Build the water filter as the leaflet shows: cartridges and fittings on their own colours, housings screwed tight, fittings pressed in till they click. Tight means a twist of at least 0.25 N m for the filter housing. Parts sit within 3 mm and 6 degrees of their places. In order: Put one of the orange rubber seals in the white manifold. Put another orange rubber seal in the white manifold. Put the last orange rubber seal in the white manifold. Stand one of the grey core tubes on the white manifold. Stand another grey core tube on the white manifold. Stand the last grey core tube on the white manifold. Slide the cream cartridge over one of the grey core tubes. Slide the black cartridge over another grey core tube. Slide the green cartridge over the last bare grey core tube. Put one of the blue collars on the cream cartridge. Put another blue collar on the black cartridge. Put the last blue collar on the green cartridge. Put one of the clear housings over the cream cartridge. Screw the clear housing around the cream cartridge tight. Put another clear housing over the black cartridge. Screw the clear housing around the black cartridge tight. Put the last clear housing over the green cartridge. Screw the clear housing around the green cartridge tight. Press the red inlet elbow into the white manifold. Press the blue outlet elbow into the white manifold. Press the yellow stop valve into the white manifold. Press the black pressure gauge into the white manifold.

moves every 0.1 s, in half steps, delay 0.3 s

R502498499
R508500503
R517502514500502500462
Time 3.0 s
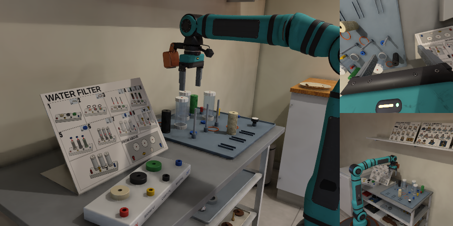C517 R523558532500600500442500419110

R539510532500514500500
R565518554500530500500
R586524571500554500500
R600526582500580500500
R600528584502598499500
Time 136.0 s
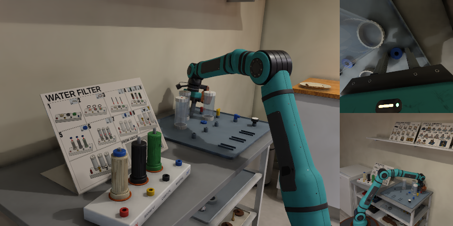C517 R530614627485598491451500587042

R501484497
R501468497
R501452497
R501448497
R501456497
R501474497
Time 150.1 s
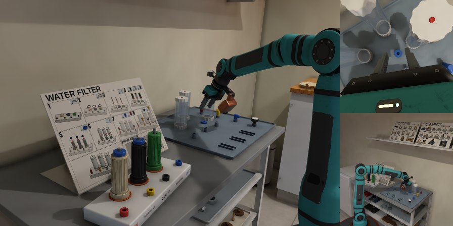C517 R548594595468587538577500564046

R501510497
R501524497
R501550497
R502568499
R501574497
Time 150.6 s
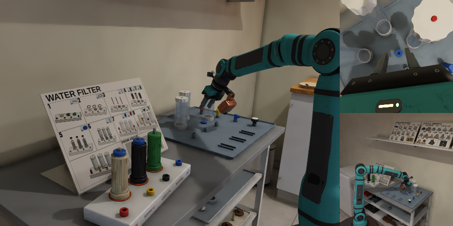C517 R548595595468587538577500564046

R501564497
R501544497
R501526497
hold
R501502497
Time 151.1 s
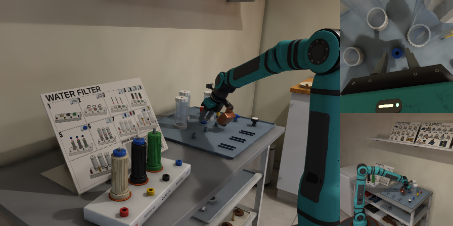C517 R548610595468587538577500564046

hold
R501498497500500500482
hold
R501496497
hold
R499492498
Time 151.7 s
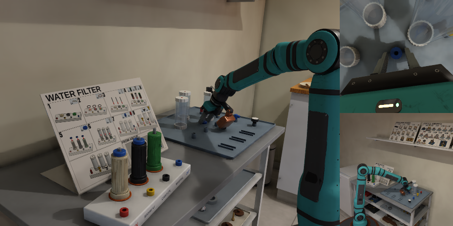C517 R548613595468587538577500564040

R499484498
R501470497
R501454497
R501450497
R499456498
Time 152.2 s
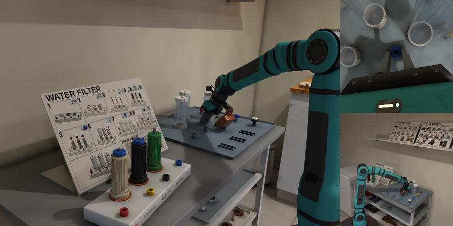C517 R548611595468587538577500564029

R501470497
hold
hold
hold
R496494486
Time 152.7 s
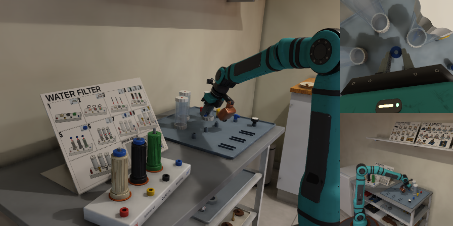C517 R548603595468587538577500564029

R489490472
R479480441500498500500
R469472415500496500500
R459466389500490500500
R454460372500484500500
R450460362500480500500
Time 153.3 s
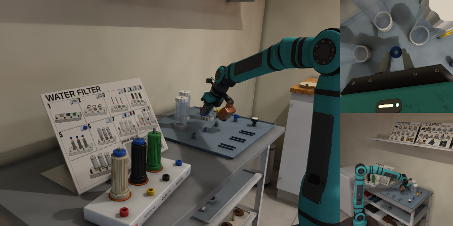C517 R546601591468587538577500564029

R449458361500476500500
R449458361500470500500
R448458359498468501500
R448458359498464501500
R448458359498464501500
